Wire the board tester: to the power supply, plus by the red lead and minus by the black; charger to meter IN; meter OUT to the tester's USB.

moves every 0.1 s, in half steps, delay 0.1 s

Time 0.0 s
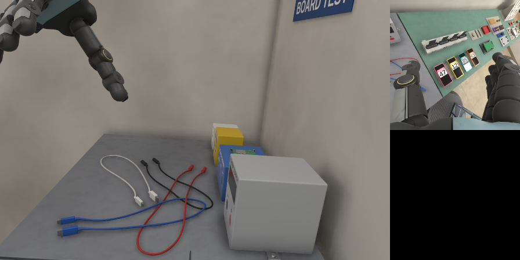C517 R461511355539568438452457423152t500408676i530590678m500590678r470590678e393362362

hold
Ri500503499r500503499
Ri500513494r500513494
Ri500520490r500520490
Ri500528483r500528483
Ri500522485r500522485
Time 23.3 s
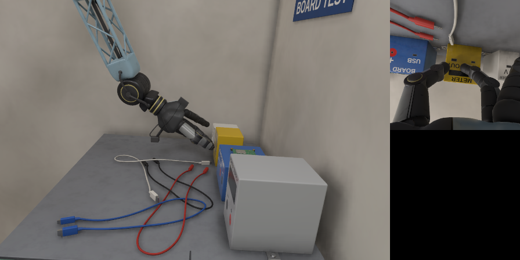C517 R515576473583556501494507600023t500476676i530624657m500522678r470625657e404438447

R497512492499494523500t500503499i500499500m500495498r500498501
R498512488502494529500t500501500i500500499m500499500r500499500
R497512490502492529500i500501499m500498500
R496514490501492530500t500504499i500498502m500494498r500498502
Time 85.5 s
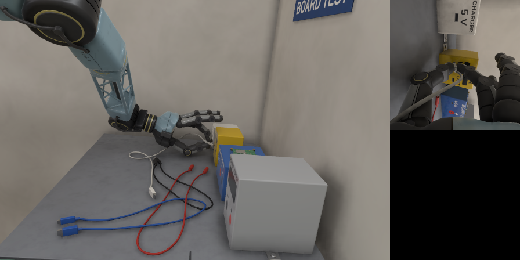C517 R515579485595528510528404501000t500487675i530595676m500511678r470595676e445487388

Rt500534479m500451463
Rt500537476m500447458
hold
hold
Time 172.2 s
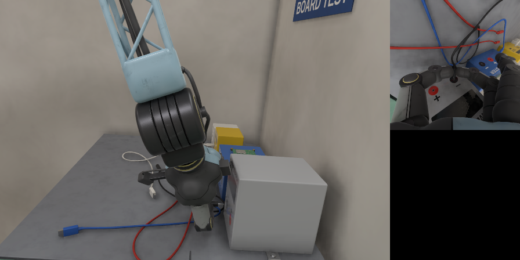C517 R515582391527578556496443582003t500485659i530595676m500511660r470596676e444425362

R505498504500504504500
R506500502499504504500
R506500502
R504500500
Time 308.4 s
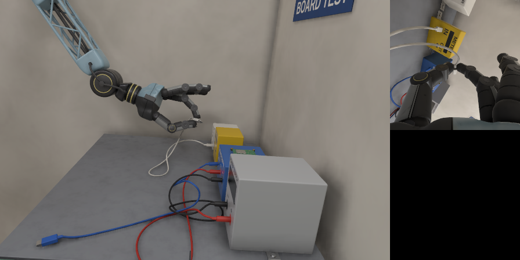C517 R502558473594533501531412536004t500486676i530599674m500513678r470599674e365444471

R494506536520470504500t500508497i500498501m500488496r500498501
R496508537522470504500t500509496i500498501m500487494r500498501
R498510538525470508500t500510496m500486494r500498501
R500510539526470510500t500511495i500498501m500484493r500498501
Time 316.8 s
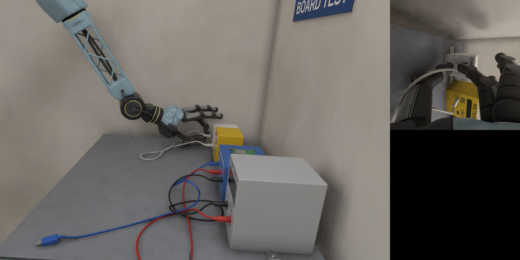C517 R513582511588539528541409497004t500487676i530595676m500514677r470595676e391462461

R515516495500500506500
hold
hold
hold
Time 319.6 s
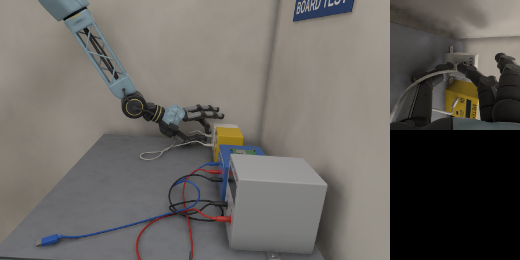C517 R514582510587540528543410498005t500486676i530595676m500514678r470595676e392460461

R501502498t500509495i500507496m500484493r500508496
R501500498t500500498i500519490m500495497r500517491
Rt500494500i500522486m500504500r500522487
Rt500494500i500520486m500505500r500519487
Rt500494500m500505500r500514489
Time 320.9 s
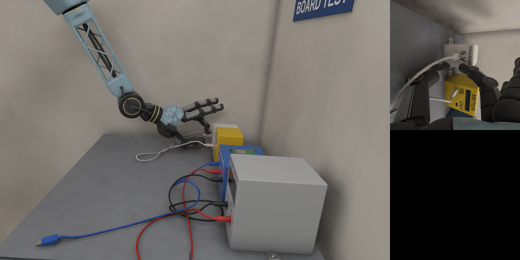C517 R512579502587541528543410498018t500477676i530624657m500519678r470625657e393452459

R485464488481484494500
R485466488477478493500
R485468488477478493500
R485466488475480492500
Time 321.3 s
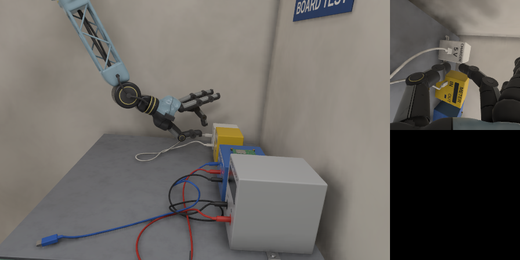C517 R508571500585542533539409516017t500479676i530624657m500519678r470625657e390443459

R484470487475478492500
R482470486477478493500
R482474480477480493500
R481474482477480493500
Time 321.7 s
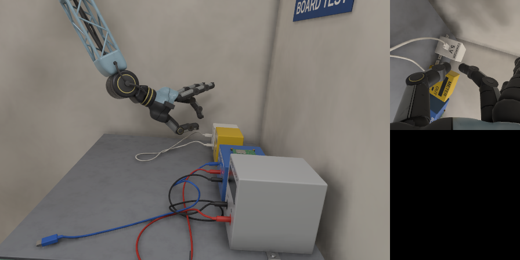C517 R504564497581544539529412538016t500479676i530624657m500519678r470625657e387435459

R481478482477480493500
R489486489486488497500
R495498496496496499500
hold
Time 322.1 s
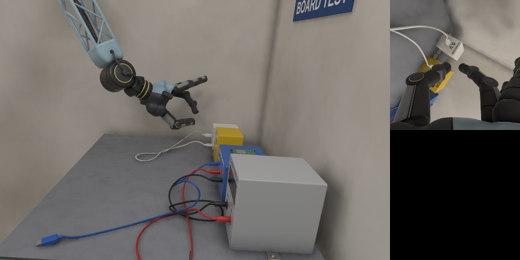C517 R501561494578547542521417552016t500479676i530624657m500519678r470625657e385431458

hold
R501498498m500501500
Rt500490504m500510504
Rt500467508m500533507
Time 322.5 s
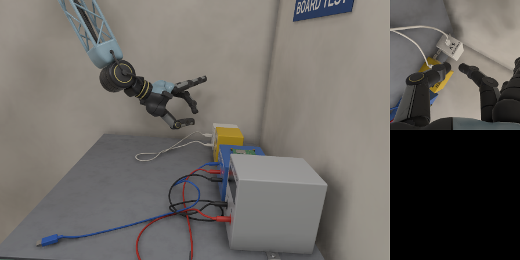C517 R501561494578546542521417552017t500479676i530624657m500519678r470625657e385431458

Rt500443504m500556503
Rt500443498m500559496
Rt500455492m500541493
hold
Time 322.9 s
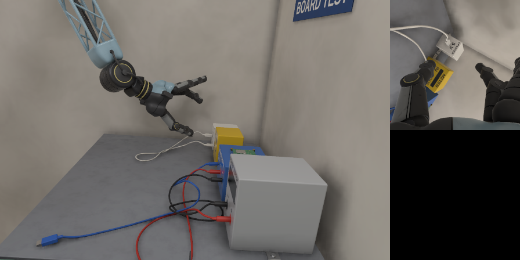C517 R501561494578546542521417552114t500432683i530624657m500570684r470625657e385431458

hold
hold
R495496491504504506500t500499499m500499499
R488494480506508511500t500504500m500495500
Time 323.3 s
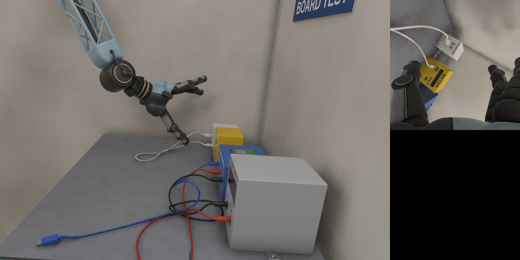C517 R501561494578546542521417552152t500409676i530624657m500590678r470625657e386430458

R486492471509510514500t500507500m500492500
R483492467509512514500t500510500m500490500
R482492465510514517500t500510500m500490500
R478492463512516520500t500509500m500490500
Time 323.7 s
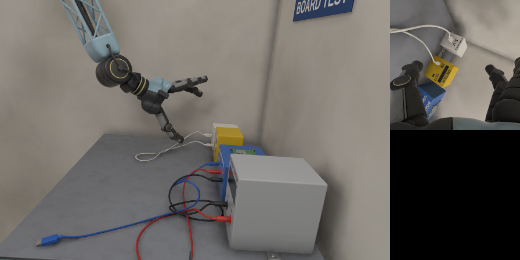C517 R497559488576551539534416543138t500417676i530624657m500579678r470625657e388421453

R478490457513516520500t500507500m500490500
R477490456515518521500t500506500m500489500
R475490454515520521500t500506499m500489500
R474490453515520523500t500507499m500489500
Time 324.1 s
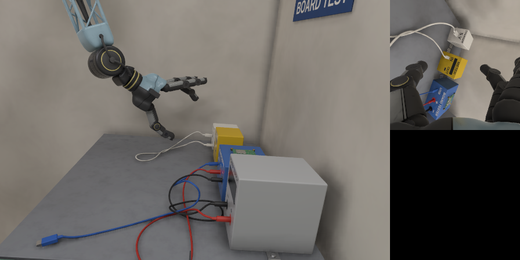C517 R492557479573558535551419528117t500426677i530624657m500566678r470625657e392411445

R473490448515520523500t500508499m500489500
R474492447516522524500t500508500m500488500
R472494446516524524500t500509500m500488500
R473494444516524524500t500509500m500488494
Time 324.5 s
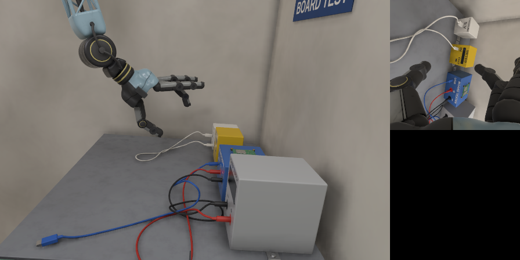C517 R485555468569566531567426508095t500434676i530624657m500552678r470625657e397401434

R471494443515524523500t500509500m500489489
R472496441515526523500t500509500m500489485
R471498443516526524500t500509500m500491487
R472500441515526523500t500509498m500491492
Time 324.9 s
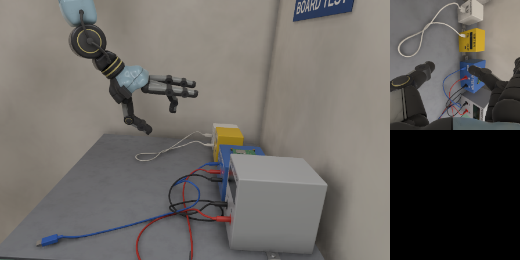C517 R478555456563573527578439485069t500444676i530624657m500537665r470625657e401393421

R472502440515528523500t500510493m500490497
R472504441515528523500t500511488m500490499
R473506442513528522500t500511485m500489500
R474506440511528522500t500510488m500495500
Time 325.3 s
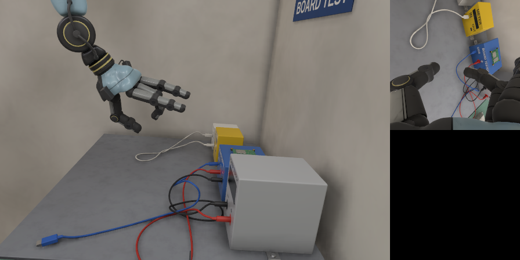C517 R471555443556580523581455462044t500458668i530624657m500525660r470625657e406388409

R475506445512526520500t500510493m500496500
R475506445512526520500t500508497
R476508445510528519500t500507500
R476510447510526519500t500505500
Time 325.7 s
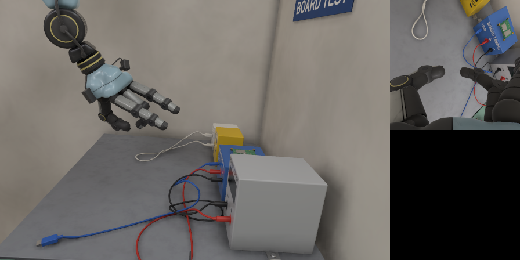C517 R465556431548585520576470442028t500469657i530624657m500520660r470625657e410385398

R478510453509526516500t500506500
R481508451509524516500t500505500
R481508456507524516500t500505500
R482508458507522514500t500501499m500497499
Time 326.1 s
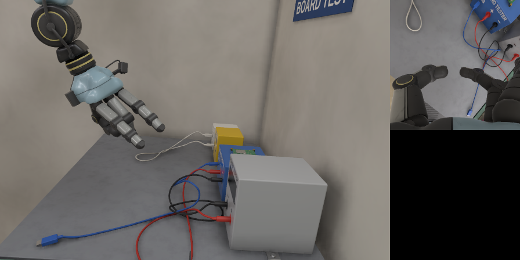C517 R461558421542589517567482428022t500474658i530624657m500520660r470625657e413384390

R482508463506520511500t500505497i500497503m500489495r500497503
R484506465506518511500t500502500i500501500m500500501r500500499
R487504469504518510500t500504499i500498502m500496498r500499501
R489504474503514508500t500500502i500501499m500506503r500502498
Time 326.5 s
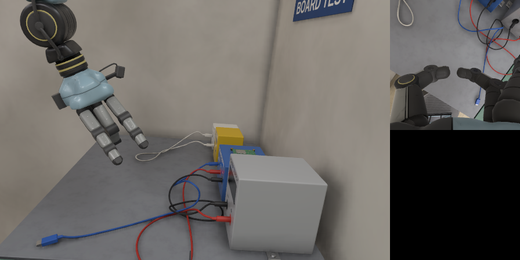C517 R456560412536592516554493416013t500478657i530624657m500515658r470623658e416383380

R493504486502508505500t500500501
R498502495
Rr500502498
hold
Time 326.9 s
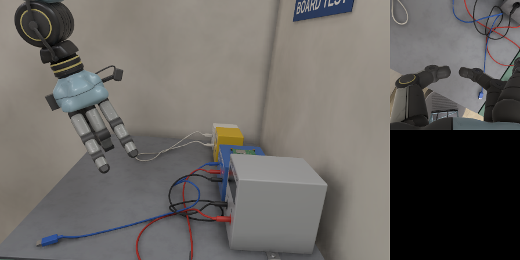C517 R455561410534593515550496414017t500479658i530624657m500519660r470622659e416383378

hold
R500502500e495500507
R498506499500500504500e498502506
R494510498502500507500e504506501
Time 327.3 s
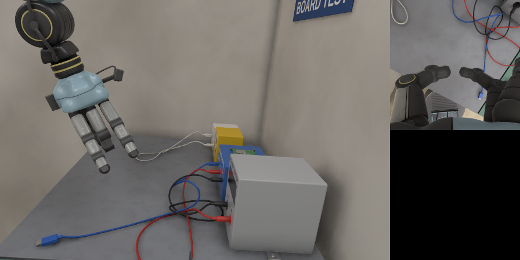C517 R454561410533593515550496414017t500479658i530624657m500519660r470622659e416384379

R491516494502500512500e509508499
R488524491500502515500e512514498
R486528486500502517500e515516500
R483530478496502520500e518518498
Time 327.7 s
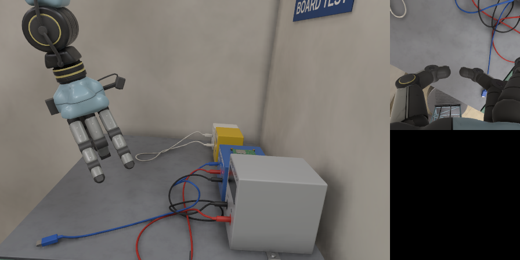C517 R452566408524596516549502413017t500479658i530624657m500519660r470622659e419386379

R480532468493502523500e519520497
R482534458492504525500e519522497
R481532450489504523500
R481534434483506526500
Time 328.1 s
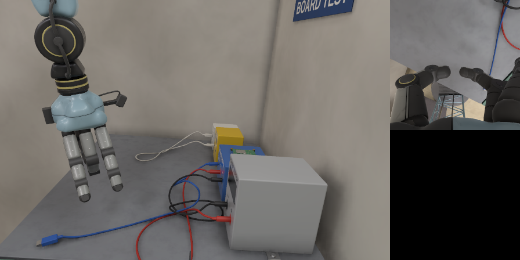C517 R447573400507599510547505412017t500479658i530624657m500519660r470623659e423391378

R485530429480506524500e522526498
R488524426477506519500e520524499
R493518426476506516500e517522500
R497514428475506514500e514522503
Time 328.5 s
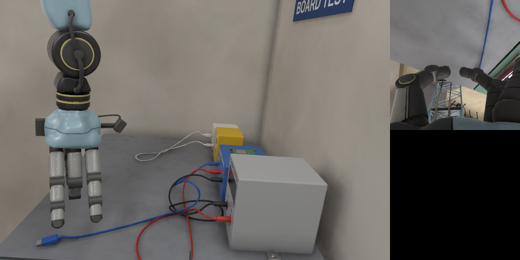C517 R443579383492600495542499409017t500479658i530624657m500519660r470623659e427396376

R501510432477504510500e512520503
R500508440480504507500e509518504
R502504451483502506500e509514506
R502502462486502503500e507510505
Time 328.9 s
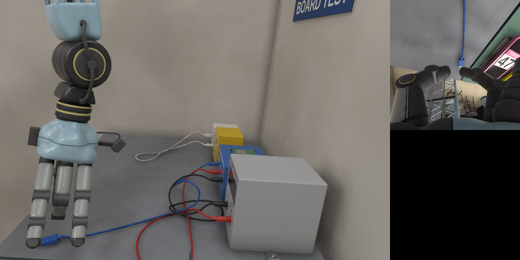C517 R443580370485597481540488409017t500479658i530624657m500519660r470623659e430400376

R503500477491502501500e503506503
R500500489496500500500
hold
hold
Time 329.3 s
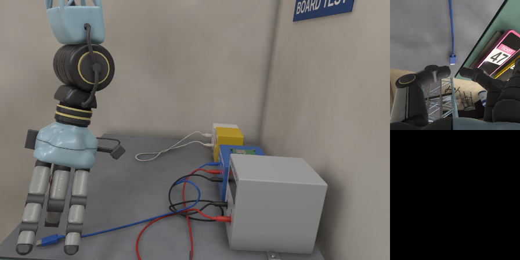C517 R443580366484596477539484409017t500479658i530624657m500519660r470623659e430401376

hold
R497518497500498496500
R495534491501496492500t500497500m500502500
R495540491501494492500
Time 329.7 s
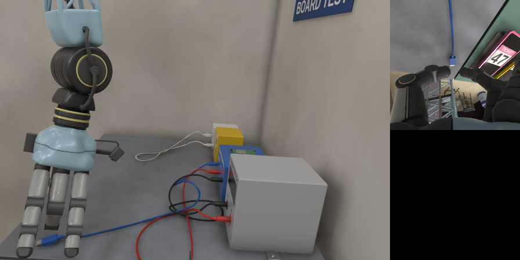C517 R443584365487596477540484410018t500478658i530624657m500520660r470623659e431403380

R498536495503496493500t500498500
R498530499503498493500
R500522500503498493500
R500514500502498494500
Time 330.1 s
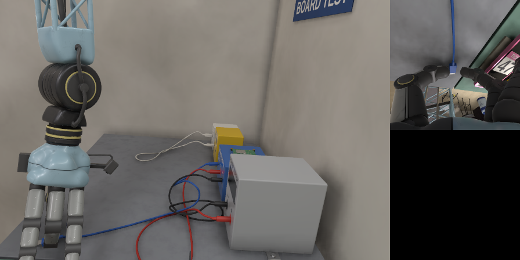C517 R443591365493597478541483410021t500477658i530624657m500521660r470623659e432409387

R500508500
R500504500501500498500
hold
Rt500499501
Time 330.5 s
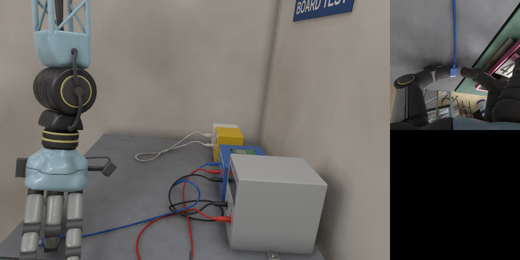C517 R443592365494598479542483411021t500477657i530624657m500521660r470623659e432409388

hold
Rt500498502
R499500502
R497498507500502500500
R492498514502506501500t500498502
R489500522499510502500
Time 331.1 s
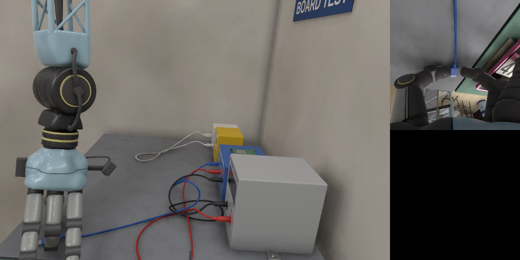C517 R442592366494598480540484410022t500476658i530625657m500521660r470623659e432409388

R488500530499512502500
R487500538499514504500
R488502541500518504500
R488502541502520505500
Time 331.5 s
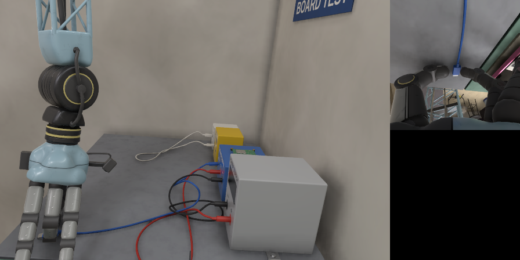C517 R440591373490597480532484406022t500476658i530625657m500521660r470623659e431409390

R489502539506520507500e513502467
R492502538507518505500e516504459
R496502531507512505500e513504467
R497502523505508504500e509504478
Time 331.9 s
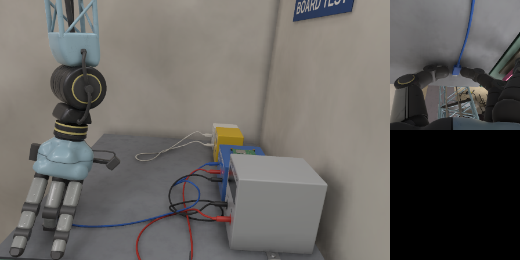C517 R438592381484598485519488402022t500476658i530625657m500521660r470623659e433409384

R497502512
R499502504502502501500t500499500
hold
hold
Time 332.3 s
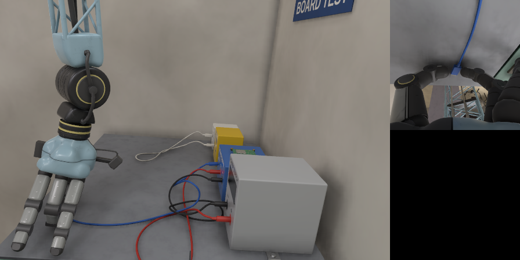C517 R438592384483598488516490402022t500476658i530625657m500521660r470623659e434410382

R503500499501512498500
R507500498500526494500
R510500497501534492500
R508500501500532494500
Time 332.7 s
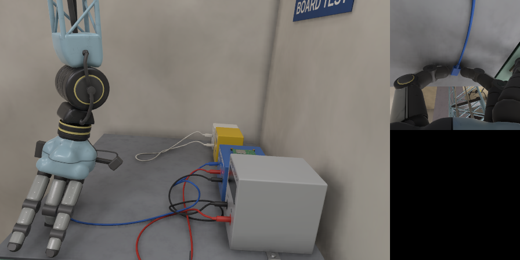C517 R439592384484598490503490401022t500476658i530625657m500521660r470623659e434409381

R504500500501518496500
Rt500501500
hold
hold
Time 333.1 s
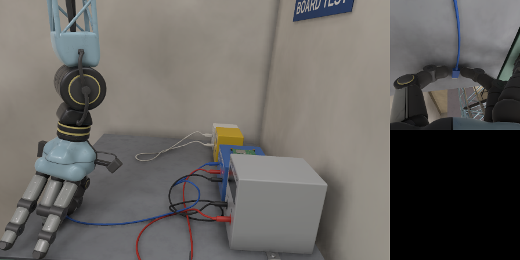C517 R440592384485599493491491401022t500476658i530625657m500521660r470623659e434409380

R498502499500504500500
R496504499500508500500t500502500m500498500r500502498
Rt500505500m500495500
R498502499m500495500
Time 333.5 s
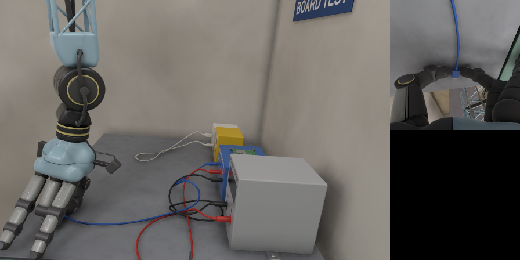C517 R439592384485599493488491401018t500478658i530625657m500520660r470622659e434409380

Rm500495499
Rt500499500m500499499
Rt500499499i500499501m500497498r500502498
Rt500501499i500494505m500494497r500499501
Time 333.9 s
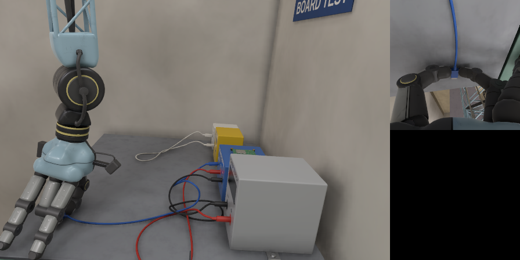C517 R439592384485599493488491401014t500480657i530624657m500517660r470621660e434409380

Rt500503499i500493506m500493497r500494505
Ri500492506r500492506
Rt500504499i500492506r500491507
Ri500492506r500493505
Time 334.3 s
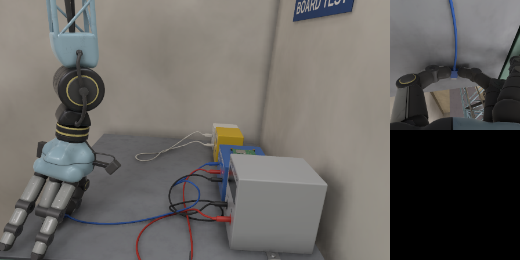C517 R439592384485599493488491401012t500480657i530617663m500515659r470615665e434409380

Ri500492505r500493505
Ri500492505m500494498r500496502
Ri500492505r500497502
Ri500492505r500498501
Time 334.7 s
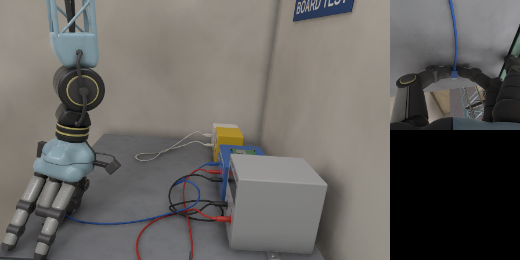C517 R439592384485599493488491401012t500481657i530609669m500515660r470607671e434409381

Rt500504498i500492505r500496502
R499496502i500492505m500493497r500497502
R499490502501500503500t500505498i500492505r500496502
R500482500502498505500i500492505
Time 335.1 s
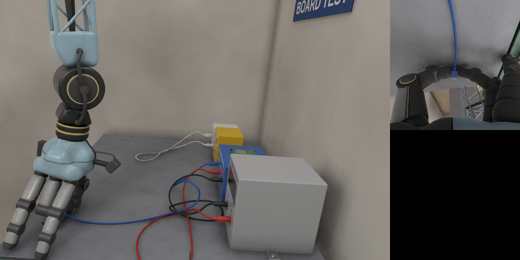C517 R439591384485599492488490401011t500481657i530603672m500515660r470604673e433408381

R504474501503496508500i500494503r500498501
R505466504501492509500i500497501r500498501
R506462507501486509500
R506462511502482507500i500498501r500498501e491476475
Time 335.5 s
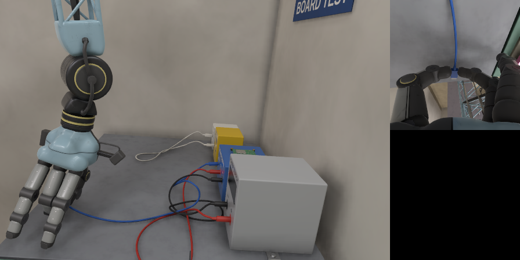C517 R440584385480598492495491401011t500481657i530597675m500515660r470601674e432404375

R507464509500482506500e490478481
R504478506500488504500e494486493
R501494503e499496497
Re501502498
